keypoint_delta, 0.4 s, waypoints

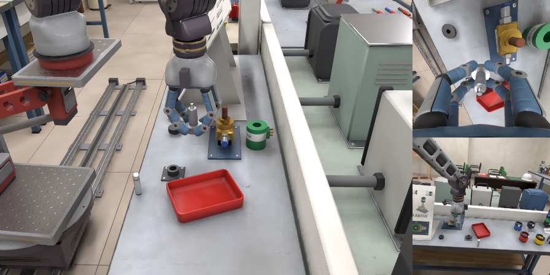R -34 388 648, 0 100 0, 98 -1 -22, 10, tips 18 -13 146, 18 13 145, -18 12 145, -18 -13 145. Base. Camera 463, -1 54 84, 100 2 0

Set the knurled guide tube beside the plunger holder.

R453545514509499497490499503t499507497i501490496m501492496r501509497 B500500500
